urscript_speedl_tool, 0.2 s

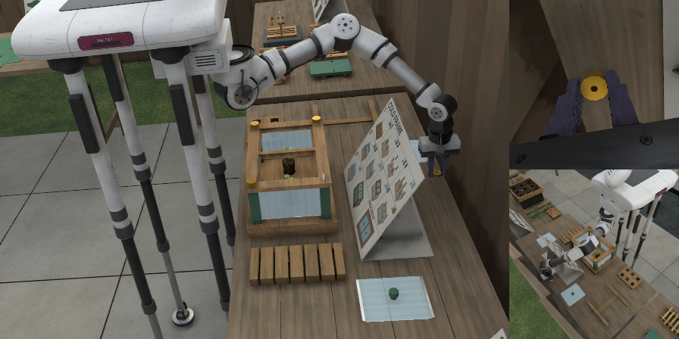R 448 1007 1364, 0 100 0, -100 0 3, 25. Base. Camera 1058, -6 56 82, 99 11 0

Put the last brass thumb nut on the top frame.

speedl(in_tool([0.002, -0.001, -0.221, 0.00, 0.00, 0.00]), a=5)
rq_move(255)
set_base([0.000, 0.000, 0.00])
